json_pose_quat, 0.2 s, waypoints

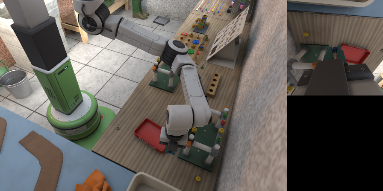R 810 -259 121, 0 -1 -100, -97 -25 0, 17. Base. Camera 864 -631 837, -29 61 -74, 90 43 1
{"arm": {"position": [0.810, -0.259, 0.121], "rotation": [0.002, 0.789, -0.614, 0.003], "gripper": 0.017}, "base": [0.000, 0.000, 0.000]}

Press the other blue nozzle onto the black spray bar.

{"arm": {"position": [0.792, -0.220, 0.154], "rotation": [0.001, 0.784, -0.621, 0.000], "gripper": 0.000}}
